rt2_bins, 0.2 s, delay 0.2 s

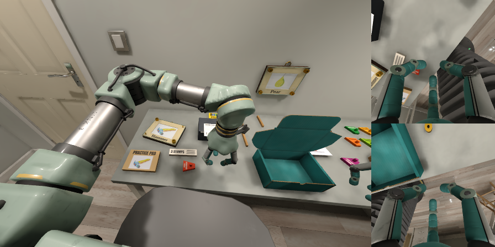R 346 -507 121, 0 1 -100, -67 -74 -1, 34, tips 0 -25 146, 22 12 147, -22 12 146. L 369 -56 124, 0 0 -100, -41 -91 0, 33, tips 0 24 146, 22 -12 146, -21 -12 146. Base. Camera 107 11 525, 73 13 -67, 17 -98 0

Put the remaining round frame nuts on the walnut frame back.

0 128 128 128 127 128 130 194 128 128 128 128 128 128 128 128 128 128 128 128 128 128 128 194 128 128 128 128 128 128 128 128 128 128 128 128
